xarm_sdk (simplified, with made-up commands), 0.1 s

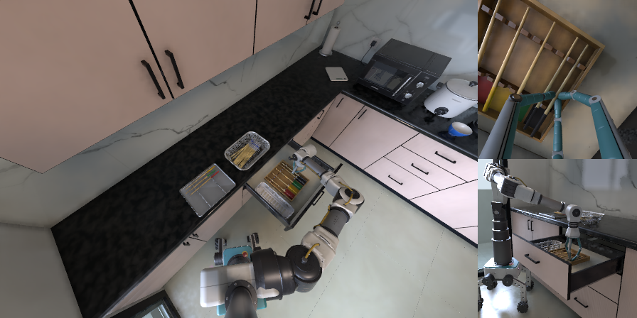R 602 -508 31, -1 0 -100, 61 -79 0, 4, tips 0 -11 199, 5 5 199, -5 5 198. Base. Camera 125 -18 1162, 49 -5 -87, -12 -99 -1
arm.set_servo_cartesian([602.1, -508.0, 31.4, -179.9, 0.5, 37.8])
arm.set_gripper_position(19)
arm.move_thumb(0.0, -10.6, 199.2)
arm.move_index(5.4, 4.8, 198.5)
arm.move_middle(-5.5, 4.8, 198.2)
base.move(0.0, 0.0, 0.0)

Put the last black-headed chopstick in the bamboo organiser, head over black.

arm.set_servo_cartesian([602.5, -507.6, 28.9, -179.9, 0.4, 37.8])
arm.set_gripper_position(0)
arm.move_thumb(0.0, -3.8, 197.1)
arm.move_index(1.3, 0.0, 196.7)
arm.move_middle(-0.7, -0.1, 196.1)
base.move(0.1, 0.0, 0.0)
